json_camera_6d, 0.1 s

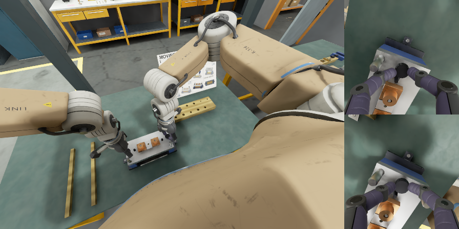R -22 101 561, 0 57 82, 72 57 -40, 18, tips 0 -17 145, 0 17 146. L -201 161 516, -1 57 82, -73 -57 39, 17, tips 0 17 145, 0 -16 146. Base. Head -32 55. Camera 633, 0 -57 -82
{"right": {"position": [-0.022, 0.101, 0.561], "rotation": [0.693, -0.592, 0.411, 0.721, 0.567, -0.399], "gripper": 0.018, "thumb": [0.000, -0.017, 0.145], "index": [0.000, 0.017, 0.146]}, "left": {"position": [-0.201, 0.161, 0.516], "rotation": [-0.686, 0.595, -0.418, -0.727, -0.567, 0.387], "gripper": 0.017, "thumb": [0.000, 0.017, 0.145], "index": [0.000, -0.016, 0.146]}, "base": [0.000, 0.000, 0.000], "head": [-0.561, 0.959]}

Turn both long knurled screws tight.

{"right": {"position": [-0.023, 0.101, 0.560], "rotation": [0.687, -0.593, 0.421, 0.727, 0.565, -0.391], "gripper": 0.004, "thumb": [0.000, -0.013, 0.144], "index": [0.000, 0.011, 0.144]}, "left": {"position": [-0.201, 0.160, 0.517], "rotation": [-0.680, 0.603, -0.417, -0.733, -0.564, 0.379], "gripper": 0.003, "thumb": [0.000, 0.014, 0.144], "index": [0.000, -0.011, 0.145]}, "base": [0.000, 0.000, 0.000], "head": [-0.560, 0.959]}
